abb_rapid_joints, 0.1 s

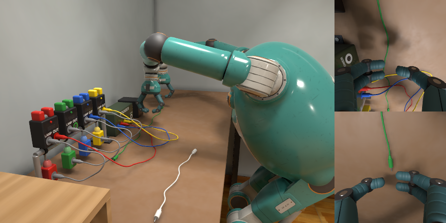R joints 113 82 -85 97 92 -85 39, 546 -354 60, 1 -15 -99, 100 2 1, 19, tips 0 -19 129, 12 18 130, -12 17 131. L joints 135 27 -98 77 108 -82 71, 520 -41 65, 0 15 -99, -100 5 0, 19, tips 0 19 130, 12 -17 130, -12 -17 131. Torso joints 345. Base. Camera 150 1046 414, 25 -93 -29, -97 -26 0
T_ROB_R: MoveAbsJ [112.8,82.3,-84.7,96.8,92.1,-85.5,38.8], vmax, fine, tool0;
T_ROB_R: g_MoveTo 19.0;
T_ROB_R: Set_thumb [0.0,-18.5,129.4];
T_ROB_R: Set_index [11.5,17.7,130.4];
T_ROB_R: Set_middle [-11.5,17.4,130.6];
T_ROB_L: MoveAbsJ [134.5,27.4,-98.1,76.5,108.0,-82.3,70.5], vmax, fine, tool0;
T_ROB_L: g_MoveTo 18.9;
T_ROB_L: Set_thumb [0.0,18.7,129.7];
T_ROB_L: Set_index [11.5,-17.4,130.4];
T_ROB_L: Set_middle [-11.5,-17.2,130.8];
Set_torso [345.0];
Set_base [0.0,0.0,0.0];

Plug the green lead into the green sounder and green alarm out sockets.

T_ROB_R: MoveAbsJ [112.5,82.4,-84.7,97.0,91.9,-85.1,38.9], vmax, fine, tool0;
T_ROB_R: g_MoveTo 18.8;
T_ROB_R: Set_thumb [0.0,-19.1,129.0];
T_ROB_R: Set_index [11.5,17.6,130.5];
T_ROB_R: Set_middle [-11.5,18.0,130.6];
T_ROB_L: MoveAbsJ [133.9,27.1,-98.3,76.5,107.5,-81.6,71.4], vmax, fine, tool0;
T_ROB_L: g_MoveTo 18.7;
T_ROB_L: Set_thumb [0.0,18.6,129.7];
T_ROB_L: Set_index [11.5,-17.9,130.3];
T_ROB_L: Set_middle [-11.5,-17.0,130.9];
Set_base [0.1,0.0,0.0];
